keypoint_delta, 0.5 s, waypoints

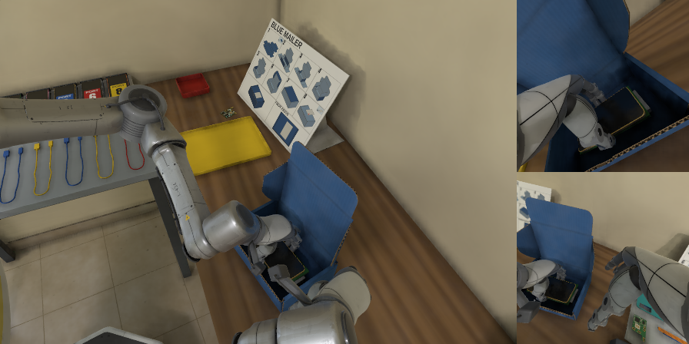R 109 606 268, -22 91 36, 86 1 50, 74, tips 9 -10 133, 16 112 134, 7 47 80, -11 44 71. L 42 755 426, -1 100 4, -83 2 -56, 68, tips 11 -6 134, 26 -90 135, 7 -90 135, -11 -46 61. Base. Camera 795, 0 74 68, 100 1 0

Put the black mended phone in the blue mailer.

R500500500t500500500i500499500m500500500r500500499 L500502500491499495506499506t499505500i500493500m500492500r500500501 B500500500
